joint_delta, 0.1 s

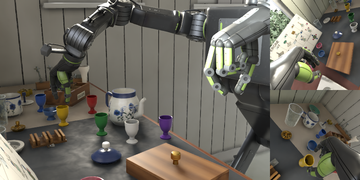R joints 106 31 -120 73 78 -94 123, 583 -318 96, 0 0 -100, 11 -99 0, 32, tips 15 14 125, 15 79 126, 6 44 74, -10 40 66, -21 39 60. L joints 94 61 -72 92 98 -75 -8, 523 277 232, 0 0 -100, -76 65 0, 13, tips 15 -33 125, 24 -60 125, 6 -61 126, -10 -40 66, -21 -39 60. Torso joints 341. Base. Camera 982 597 363, -59 -77 -25, -79 61 -1

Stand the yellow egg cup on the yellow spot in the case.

R485504499505491512511501t500500500i500500500m500500500r500499500l500500499 L500500500500500500500501t500500500i500500500m500500500r500500500l500500500 B500500500
